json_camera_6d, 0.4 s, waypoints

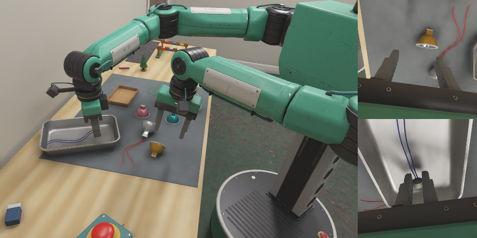R -247 34 796, -2 80 60, -31 -57 76, 16. L -25 30 739, -25 77 59, -95 -32 1, 62. Camera 538, 10 -81 -57
{"right": {"position": [-0.247, 0.034, 0.796], "rotation": [-0.950, 0.171, -0.263, -0.312, -0.573, 0.757], "gripper": 0.016}, "left": {"position": [-0.025, 0.030, 0.739], "rotation": [-0.195, 0.557, -0.808, -0.948, -0.318, 0.010], "gripper": 0.062}}

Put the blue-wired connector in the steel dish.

{"right": {"position": [-0.247, 0.044, 0.804], "rotation": [-0.950, 0.171, -0.262, -0.313, -0.572, 0.758], "gripper": 0.000}, "left": {"position": [0.015, 0.008, 0.720], "rotation": [-0.195, 0.557, -0.807, -0.949, -0.315, 0.012], "gripper": 0.062}}
